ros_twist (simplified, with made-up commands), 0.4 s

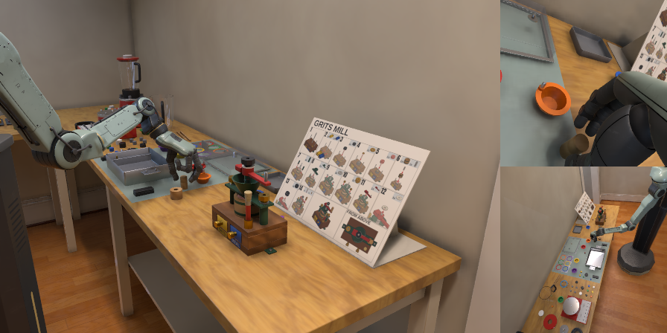R 513 -413 826, -1 0 -100, -26 -96 0, 37, tips 19 28 149, 31 84 150, 8 84 150, -13 48 80. Base. Camera -849 -451 1327, 94 -13 -33, -14 -99 0

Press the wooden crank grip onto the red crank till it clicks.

twist: {linear: {x: 0.000, y: -0.001, z: -0.009}, angular: {x: 0.00, y: 0.00, z: 0.00}}
gripper: {position: 0.030}
thumb: {thumb_x: 0.000, thumb_y: 0.014, thumb_z: 0.000}
index: {index_x: 0.000, index_y: -0.006, index_z: 0.000}
middle: {middle_x: 0.000, middle_y: -0.010, middle_z: 0.000}
ring: {ring_x: 0.000, ring_y: 0.000, ring_z: 0.000}
cmd_vel: {linear: {x: 0.000, y: 0.000}, angular: {z: 0.000}}
